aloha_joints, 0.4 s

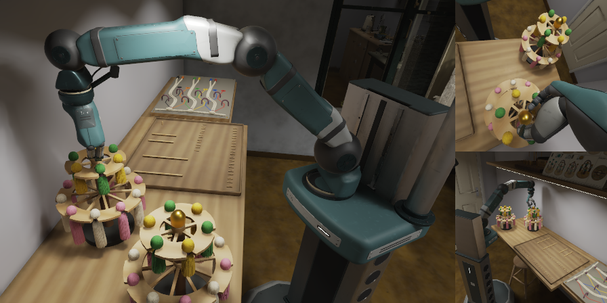R joints 19 39 58 83 -111, 613 -231 277, 2 -60 -80, -2 80 -60, 22, tips 15 21 124, 16 73 126, 6 44 74. Torso joints 648. Base. Camera 619 462 658, -40 -76 -51, -90 44 6
[0.334, 0.688, 1.013, 1.441, -1.934, 0.23, 0.015, 0.021, 0.124, 0.016, 0.073, 0.126, 0.006, 0.044, 0.074, 0.648, 0.000, 0.000, 0.000]

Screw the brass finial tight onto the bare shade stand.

[0.359, 0.572, 1.211, 1.360, -2.796, 0.23, 0.016, 0.021, 0.124, 0.016, 0.073, 0.126, 0.006, 0.043, 0.073, 0.648, 0.000, 0.000, 0.000]
